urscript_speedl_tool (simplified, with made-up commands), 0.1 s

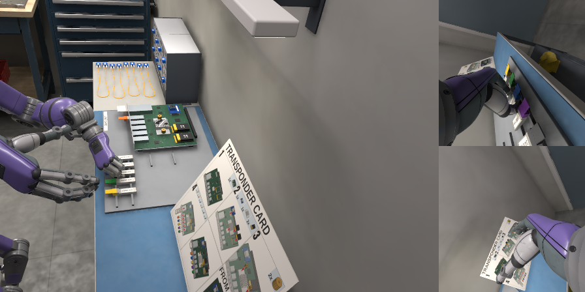R -195 401 453, 72 27 65, 57 30 -76, 96, tips 15 -12 123, 21 106 124, 4 106 125, -13 107 122. L -226 789 831, 63 76 16, -25 0 97, 6, tips 15 -31 125, 16 -61 126, 6 -43 74, -10 -40 66. Base. Camera 815, 7 61 79, 99 -11 0

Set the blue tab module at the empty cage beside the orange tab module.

right: speedl(in_tool([0.000, 0.000, 0.000, 0.00, 0.00, 0.00]), a=5)
right: rq_move(0)
right: set_thumb([0.000, 0.000, 0.000])
right: set_index([0.000, 0.000, 0.000])
right: set_middle([0.000, 0.000, 0.000])
right: set_ring([0.000, 0.000, 0.000])
left: speedl(in_tool([0.000, 0.000, 0.000, 0.00, 0.00, 0.00]), a=5)
left: rq_move(255)
left: set_thumb([0.000, -0.041, -0.010])
left: set_index([0.011, 0.043, -0.012])
left: set_middle([0.000, 0.000, 0.000])
left: set_ring([0.000, 0.000, 0.000])
set_base([0.000, 0.000, 0.00])
